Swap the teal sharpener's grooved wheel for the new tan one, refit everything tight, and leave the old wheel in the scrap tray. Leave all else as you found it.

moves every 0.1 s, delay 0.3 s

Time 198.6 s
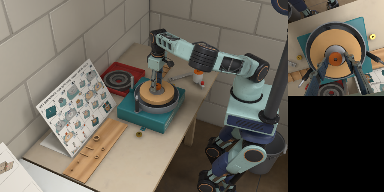C540 R521770592500600500453500412055e559679516

R513481522500495500481e499489514
R521496536500490500500e491492525
R526511544499486499500e486493534
R529520548500483499500e484494541
R529523549500482500500e484497543
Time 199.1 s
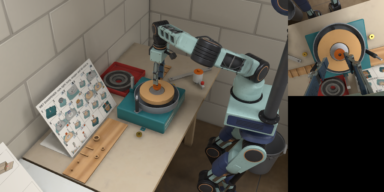C540 R525760599499600500458500409047e560673522

R529524548501482500500
R529525548501482500500
R528524547501482500500
R528524548501482500500e490508550
R528524547501482500500e492511551
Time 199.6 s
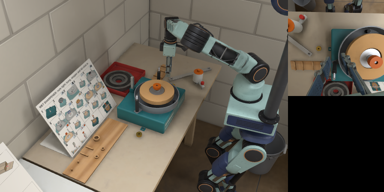C540 R541772625500600499489499401036e551671547

R529525547501482500500e496512553
R529525548501482500500e500513554
R528525547501483500500e503516553
R524526539501487500500e504517546
R520527532501491500500e503519538
